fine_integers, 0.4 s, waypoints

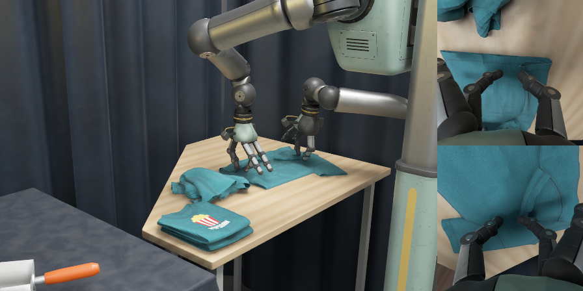R 391 -199 789, 14 0 -99, 87 -47 13, 24, tips 0 -22 145, 23 102 129, 0 20 147, -23 102 129. L 466 40 788, 0 1 -100, 99 -10 0, 24, tips 0 22 145, 23 -103 129, 0 -20 147, -23 -101 130. Base. Camera -560 1345 1353, 63 -73 -29, -76 -66 1
39131,-19867,78877,26255,15735,1849,2433,0,-2189,14522,2303,10209,12916,0,2015,14670,-2303,10236,12935,46629,3956,78815,-23265,-21007,-58,2444,0,2192,14468,2303,-10300,12885,0,-2021,14677,-2303,-10149,13025,0,0,0

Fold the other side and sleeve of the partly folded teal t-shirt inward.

34549,-19486,84123,27817,14623,129,2382,0,-2177,14530,2303,10242,12888,0,2040,14707,-2303,10223,12949,41343,4401,84184,-23262,-21014,-76,2462,0,2202,14461,2303,-10223,12867,0,-2007,14682,-2303,-10238,12945,-2,-11,0
